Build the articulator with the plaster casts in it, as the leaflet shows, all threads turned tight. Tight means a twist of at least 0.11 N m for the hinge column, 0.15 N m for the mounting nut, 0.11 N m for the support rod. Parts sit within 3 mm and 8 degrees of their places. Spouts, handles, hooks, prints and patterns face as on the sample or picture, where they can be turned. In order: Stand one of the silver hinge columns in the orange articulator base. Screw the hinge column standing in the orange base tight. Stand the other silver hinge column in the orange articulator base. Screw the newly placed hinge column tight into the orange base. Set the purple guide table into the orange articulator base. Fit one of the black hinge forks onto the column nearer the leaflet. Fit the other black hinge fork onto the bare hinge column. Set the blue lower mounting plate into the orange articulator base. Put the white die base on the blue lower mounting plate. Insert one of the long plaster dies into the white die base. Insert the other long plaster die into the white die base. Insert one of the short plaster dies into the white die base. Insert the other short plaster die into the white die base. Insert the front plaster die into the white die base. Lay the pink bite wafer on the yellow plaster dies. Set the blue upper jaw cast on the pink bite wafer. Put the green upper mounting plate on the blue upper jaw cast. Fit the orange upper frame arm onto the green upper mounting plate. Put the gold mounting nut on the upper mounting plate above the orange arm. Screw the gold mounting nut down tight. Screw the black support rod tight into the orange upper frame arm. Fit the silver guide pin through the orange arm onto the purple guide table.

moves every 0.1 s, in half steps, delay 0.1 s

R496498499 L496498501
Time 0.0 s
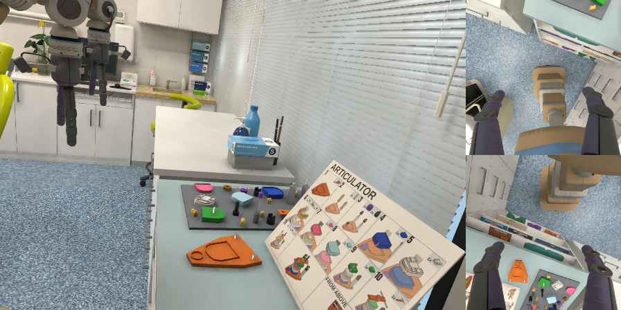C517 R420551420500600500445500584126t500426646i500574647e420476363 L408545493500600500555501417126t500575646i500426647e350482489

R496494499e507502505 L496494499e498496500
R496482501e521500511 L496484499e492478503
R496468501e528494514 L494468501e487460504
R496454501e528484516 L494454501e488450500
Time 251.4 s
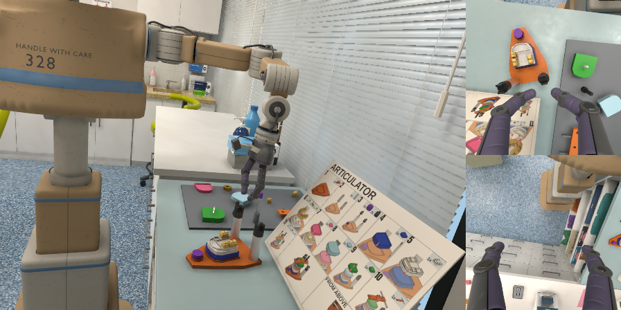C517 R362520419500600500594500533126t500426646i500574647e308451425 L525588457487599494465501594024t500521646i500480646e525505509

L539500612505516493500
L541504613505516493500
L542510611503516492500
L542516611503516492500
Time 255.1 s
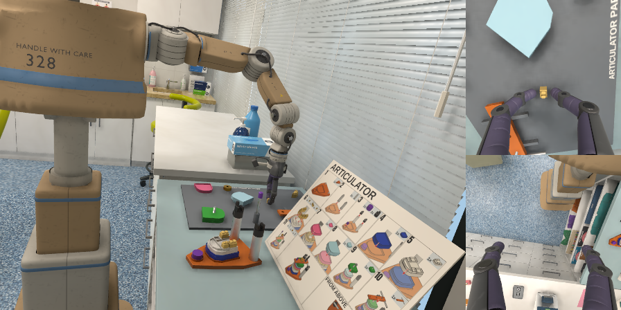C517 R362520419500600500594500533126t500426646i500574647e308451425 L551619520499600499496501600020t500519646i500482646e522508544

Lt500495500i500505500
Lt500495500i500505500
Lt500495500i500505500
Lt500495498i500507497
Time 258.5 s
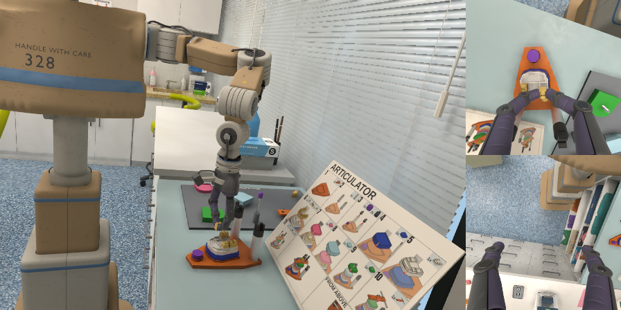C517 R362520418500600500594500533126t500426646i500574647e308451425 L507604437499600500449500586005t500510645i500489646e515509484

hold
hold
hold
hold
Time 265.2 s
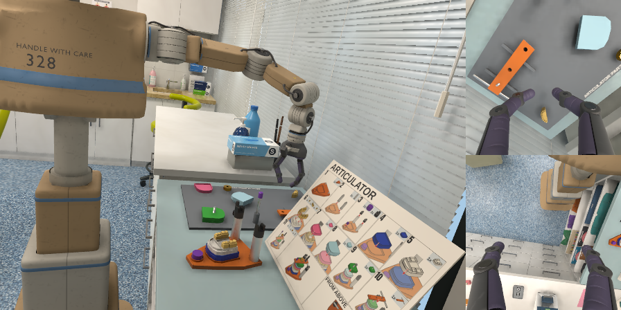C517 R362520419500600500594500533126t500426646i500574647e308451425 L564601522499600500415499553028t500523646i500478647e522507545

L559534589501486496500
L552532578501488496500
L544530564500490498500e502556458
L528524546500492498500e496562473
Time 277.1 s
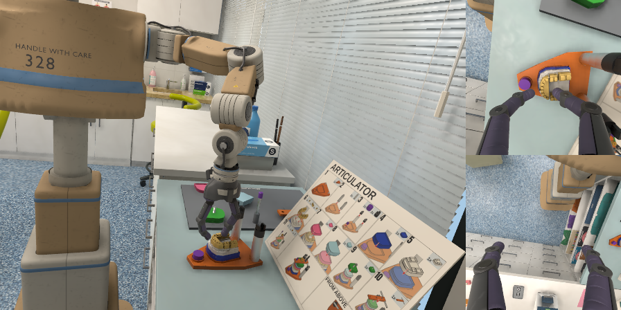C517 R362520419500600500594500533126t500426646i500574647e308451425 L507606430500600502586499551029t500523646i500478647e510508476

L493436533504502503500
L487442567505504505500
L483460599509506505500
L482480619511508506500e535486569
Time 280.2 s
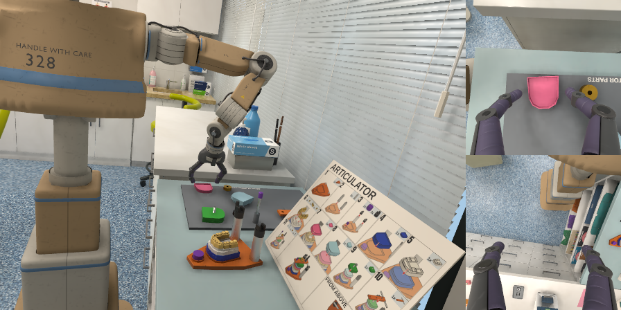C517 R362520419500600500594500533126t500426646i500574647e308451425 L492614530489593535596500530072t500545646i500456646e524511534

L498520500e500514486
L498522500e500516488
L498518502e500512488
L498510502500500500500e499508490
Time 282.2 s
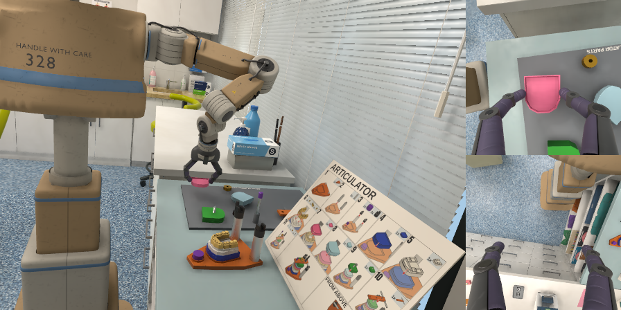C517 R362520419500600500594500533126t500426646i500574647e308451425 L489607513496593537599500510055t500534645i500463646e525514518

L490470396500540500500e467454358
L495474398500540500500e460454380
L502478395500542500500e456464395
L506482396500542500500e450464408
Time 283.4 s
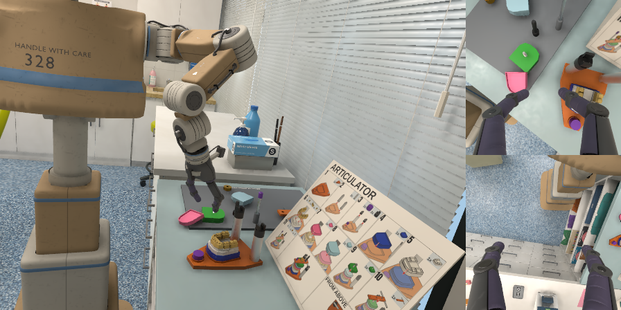C517 R362520418500600500594500533126t500426646i500574647e308451425 L498599454524592530576501435050t500534646i500467646e501498467

L499498504
hold
hold
L495502507498500500500t500508500i500492500
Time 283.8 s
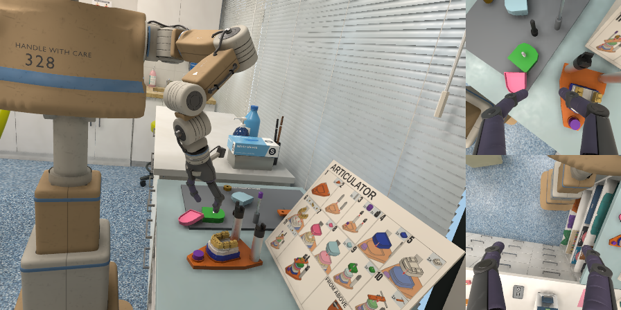C517 R362520419500600500594500533126t500426646i500574647e308451425 L498599454524593529576501435051t500534646i500466646e502498467

L488508515494502499500t500511500i500489500
L480516528490504497500
L473524537487506494500
L468532546485506494500
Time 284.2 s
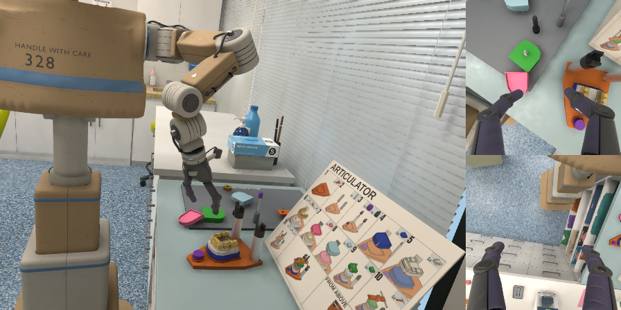C517 R362520418500600500594500533126t500426646i500574647e308451425 L495602457526593524575496434070t500544646i500457646e503499468

L463536550480508495500
L463536550480508495500
L464532546482506496500
L469528538486506496500
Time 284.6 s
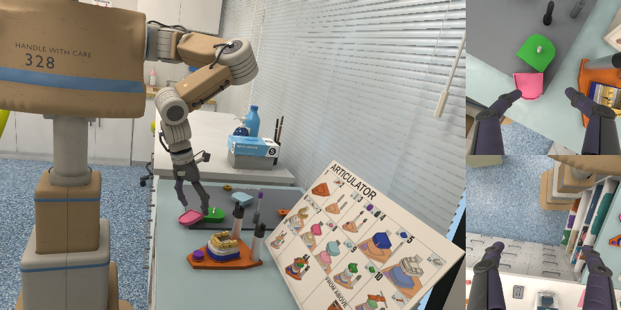C517 R362520419500600500594500533126t500426646i500574647e308451425 L488609466531595510571485431072t500545646i500456646e504505469

L476520529488504498500
L485512518492504499500
L492506511
hold
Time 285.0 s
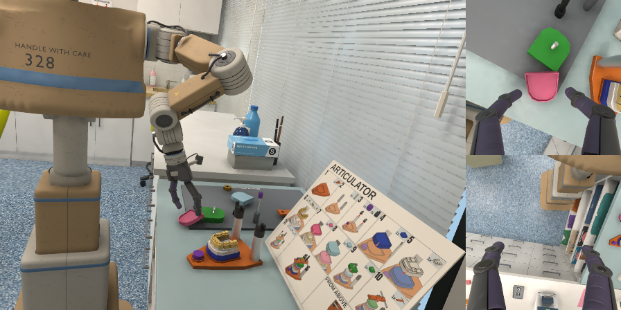C517 R362520418500600500594500533126t500426646i500574647e308451425 L484613471532595503568479430072t500545646i500456646e501512467

L499498504
hold
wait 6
L502506502502500498500
L504514503503498496500
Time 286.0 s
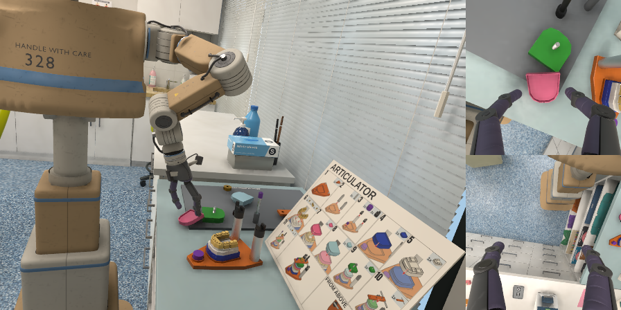C517 R362520419500600500594500533126t500426646i500574647e308451425 L484614471532595503568479430072t500545646i500456646e501513467

L506520503503498494500
L508520501
L506516503502500498500
L504512503
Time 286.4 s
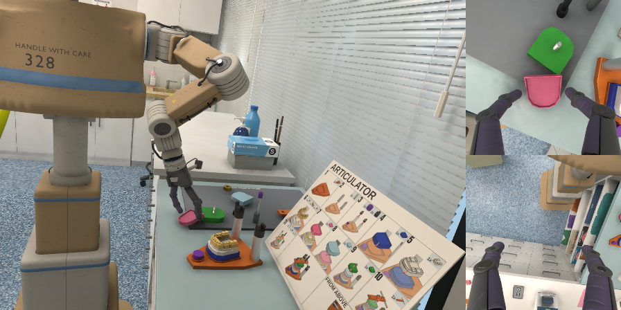C517 R362520419500600500594500533126t500426646i500574647e308451425 L486617471535594505568478430072t500545646i500456646e499516466

L502506502
hold
Li500500501
hold
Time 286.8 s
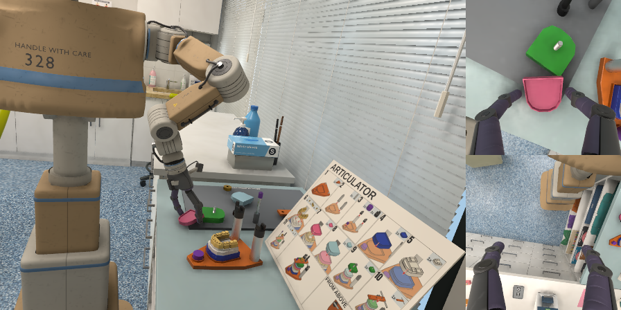C517 R362520419500600500594500533126t500426646i500574647e308451425 L486619472535594506568479430072t500545646i500456646e500517467

Lt500494500i500505501
L500500502t500490500
Lt500495500i500505500
Lt500495500i500505500
Lt500497500i500505500
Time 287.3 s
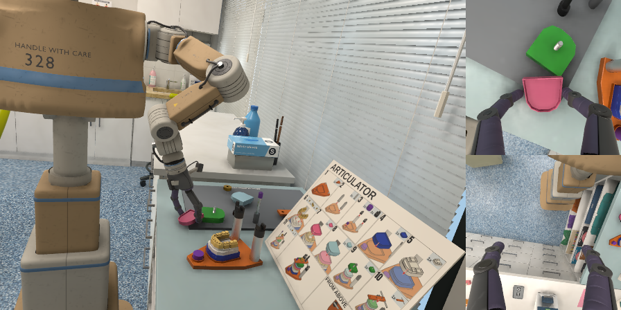C517 R362520419500600500594500533126t500426646i500574647e308451425 L486620472534594506568479430062t500537646i500459647e500517467

L500500502i500505500
Lt500499500i500501500
Lt500495499i500507499
Lt500491498i500513498
Lt500488497i500518497
Lt500489498
Lt500488498i500518497
hold
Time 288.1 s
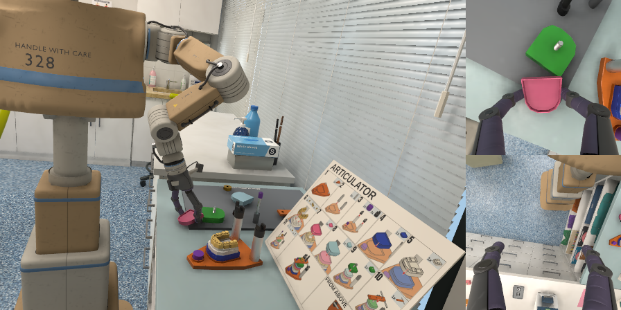C517 R362520418500600500594500533126t500426646i500574647e308451425 L487620472535594506568479430055t500534646i500463646e500517467

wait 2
L500496502
L500490502500500502500
L500482500503500508500
L498476500506500519500
L500466500508502529500e562464563
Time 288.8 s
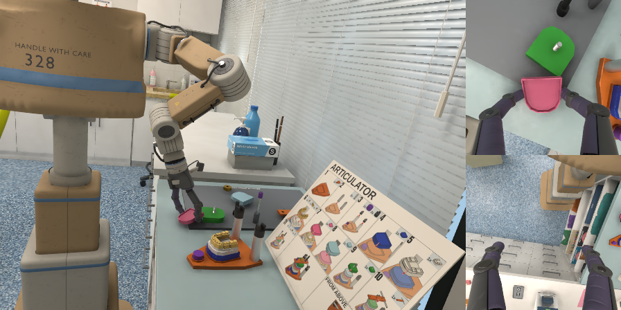C517 R362520418500600500594500533126t500426646i500574647e308451425 L487618471533594506569481430055t500534646i500463646e501516468

L500460500510502534500e565464573
L500460498507502525500
L500464498
L506456489499502504500
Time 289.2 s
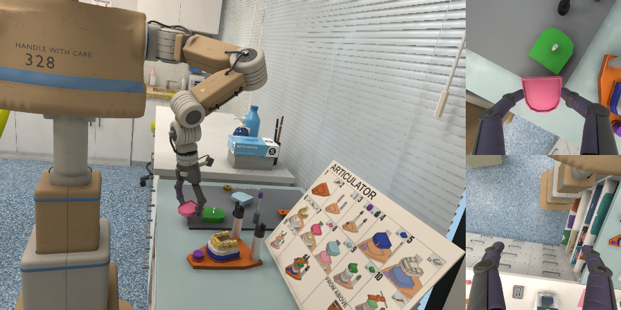C517 R362520419500600500594500533126t500426646i500574647e308451425 L486612471514598512570499428055t500534646i500463646e513508480

L518450474498504502500
L535456450495508505500
L550470432493512507500
L561484421493514507500
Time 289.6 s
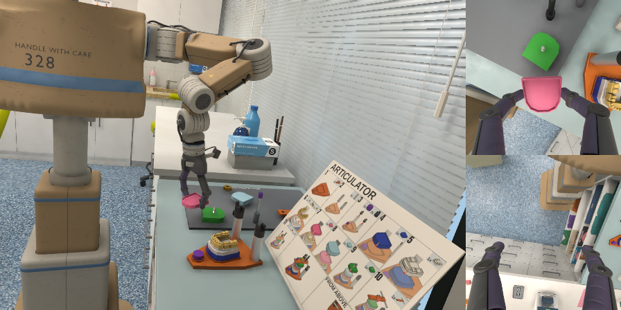C517 R362520418500600500594500533126t500426646i500574647e308451425 L489604467512599510568499427055t500534646i500463646e516502484

L564490416491516507500
L560498417491516509500e495512493
L557502419491516509500
L552508428493514507500
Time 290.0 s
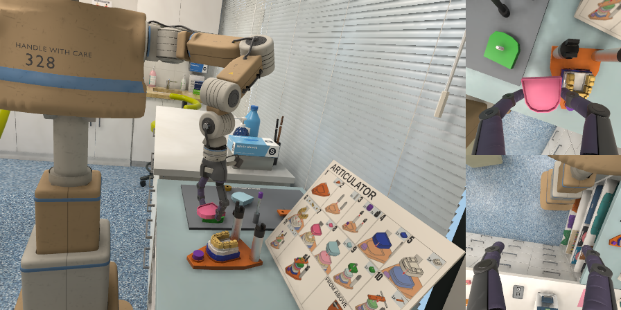C517 R362520419500600500594500533126t500426646i500574647e308451425 L503602448505600504559500420055t500534646i500463646e517501486

L544512439493510505500
L528514459494508503500
L515512478
L505506493
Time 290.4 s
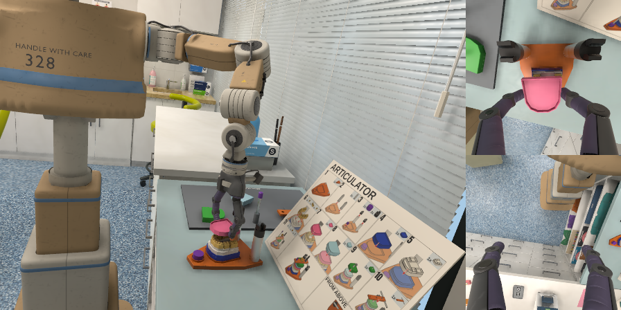C517 R362520418500600500594500533126t500426646i500574647e308451425 L512604435500600500553500415055t500534646i500463646e514504481

L500500498
L498498502
hold
hold
hold
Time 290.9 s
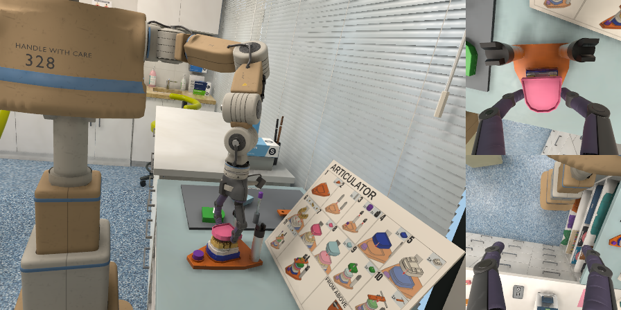C517 R362520419500600500594500533126t500426646i500574647e308451425 L513606434500600499552499415055t500534646i500463646e513505480

L496496501
hold
L496496503
hold
hold
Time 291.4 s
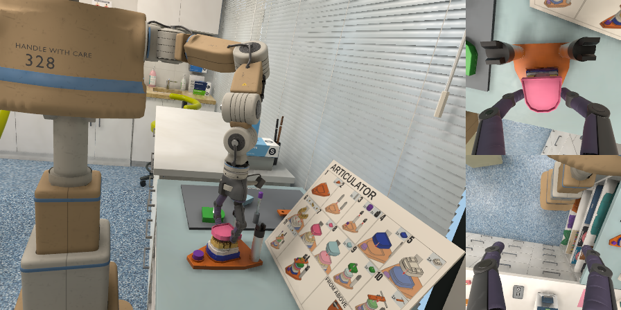C517 R362520419500600500594500533126t500426646i500574647e308451425 L513606434501600499552499415055t500534646i500463646e513505480

hold
L498504500502502500500
L498512498504502503500
L496514499504502501500
L498508502
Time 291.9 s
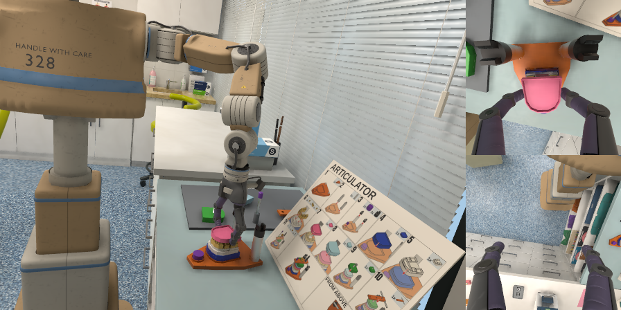C517 R362520419500600500594500533126t500426646i500574647e308451425 L513607433500600500552500414055t500534646i500463646e512506479

L498504502
L497502504500500500500
hold
hold
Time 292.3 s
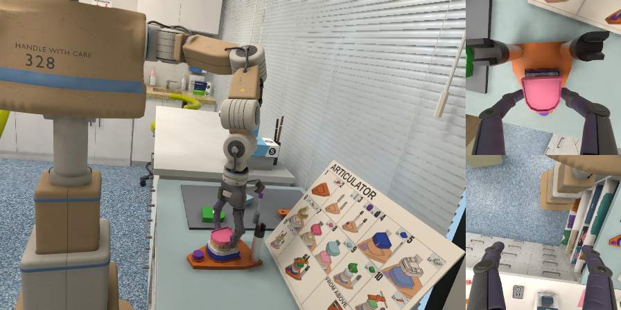C517 R362520419500600500594500533126t500426646i500574647e308451425 L513609433500600501551501414055t500534646i500463646e511507478

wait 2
Lt500489498i500517498
Lt500495499i500508499
L498496502t500501500i500499500
Lt500502500i500498500
L498494502t500504500i500496500
L498484502t500510500i500491500
L497470506500502500500t500510500
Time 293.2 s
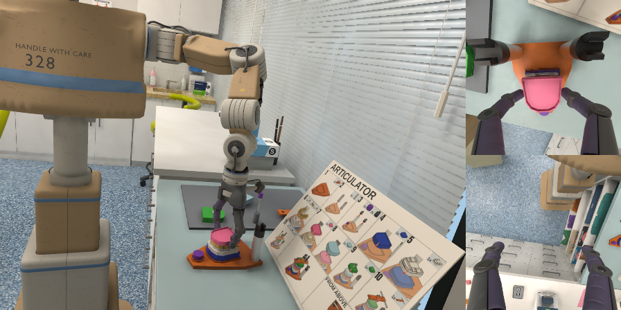C517 R362520419500600500594500533126t500426646i500574647e308451425 L512609433500600501551501414061t500538646i500460646e511507478

L489454521500508500500t500507500i500496500
L483444540500514500500t500502500
L477450568500524500500
L474464587500534500500
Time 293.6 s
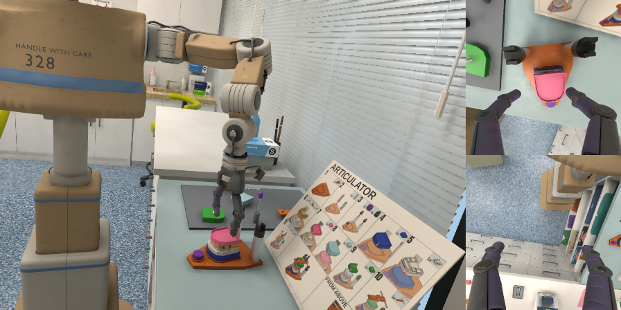C517 R362520418500600500594500533126t500426646i500574647e308451425 L511601437500600501547501412075t500546646i500454646e515502483

L476480600500538500500
L480490602502540502500
L486498603502542502500
L494504604500544500500
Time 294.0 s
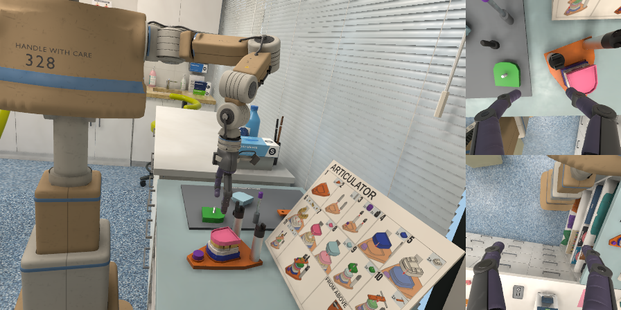C517 R362520419500600500594500533126t500426646i500574647e308451425 L506596458500600500519500402075t500546646i500454646e522499499

L503510601500542500500
L508514602500542500500
L517516601502542500500
L523518598502542500500
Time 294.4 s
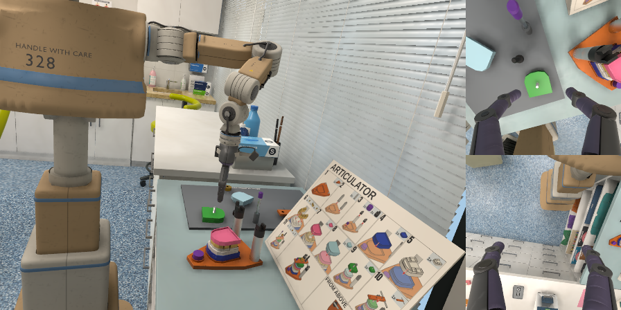C517 R362520419500600500594500533126t500426646i500574647e308451425 L508599479500600500489500401075t500546646i500454646e526502519

L532522595500542500500
L538524592500542500500
L545526589500540498500e474512589
L547526585500538498500e474502573
